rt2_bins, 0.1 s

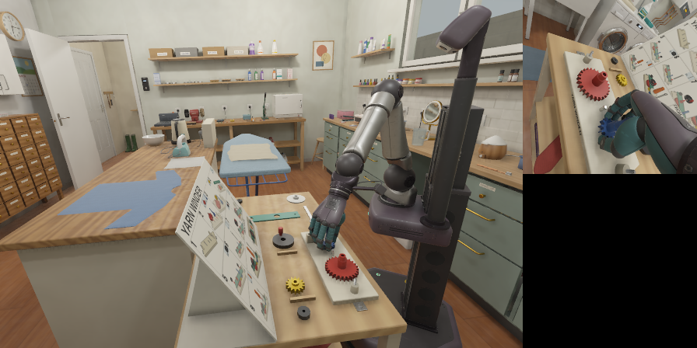R 240 472 29, 7 1 -100, 21 98 2, 32, tips 15 23 124, 21 67 125, 3 72 126, -12 64 122, -28 67 109. Base. Camera 132 1104 469, 43 -84 -33, -90 -44 -4

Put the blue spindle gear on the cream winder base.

0 129 128 129 128 128 128 208 127 114 132 128 133 130 127 137 131 128 128 128 128 128 128 128 128 128
